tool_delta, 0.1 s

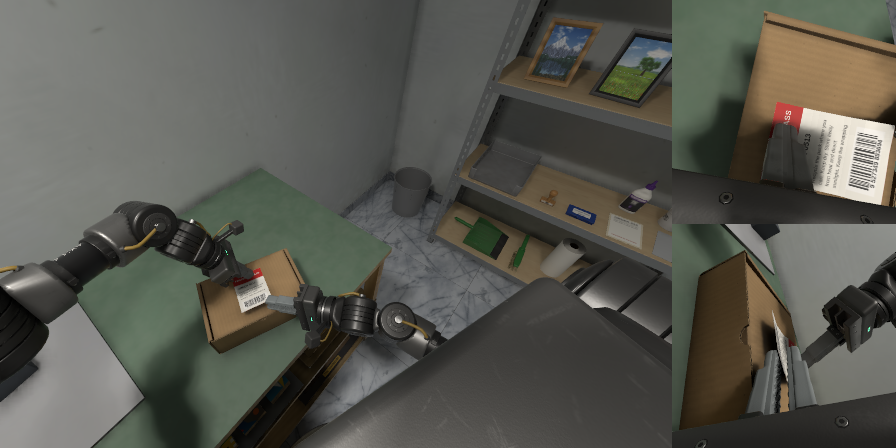R -150 614 305, -96 15 23, -11 -97 19, 8. L -230 624 391, 38 90 21, 47 1 -88, 0. Base. Head -30 48. Camera 1519, 0 74 67, 100 0 0

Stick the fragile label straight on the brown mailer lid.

R507501482500500500501 L498500503500500500501 B500500500 E500500
